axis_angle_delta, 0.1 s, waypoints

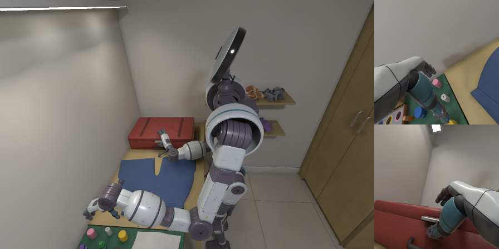R 517 -351 125, 62 -65 -44, 0 -57 83, 80, tips 22 8 154, 30 108 155, 6 108 154. L 654 348 156, 0 0 -100, -100 0 0, 119, tips 21 13 152, 30 -130 154, 6 -130 154. Base. Camera 121 803 1056, 10 -82 -56, -99 -9 -6

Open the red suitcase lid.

right position: 0.0 0.0 3.9; gripper: 8.1; thumb: 0.0 0.0 0.0; middle: 0.0 0.0 0.0
left position: 0.0 0.0 0.0
